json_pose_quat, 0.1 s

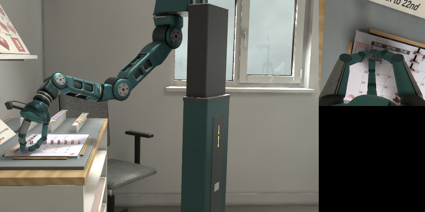R 260 620 903, 21 22 -95, 37 -92 -13, 18, tips 0 -17 153, 15 9 152, -15 8 153. Base. Camera -799 1478 1205, 52 -84 -12, -85 -53 2
{"arm": {"position": [0.260, 0.620, 0.903], "rotation": [0.091, -0.972, -0.180, -0.123], "gripper": 0.018, "thumb": [0.000, -0.017, 0.153], "index": [0.015, 0.009, 0.152], "middle": [-0.015, 0.008, 0.153]}, "base": [0.000, 0.000, 0.000]}

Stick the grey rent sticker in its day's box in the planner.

{"arm": {"position": [0.260, 0.619, 0.899], "rotation": [0.051, -0.981, -0.180, -0.058], "index": [0.015, 0.009, 0.153], "middle": [-0.015, 0.009, 0.153]}}
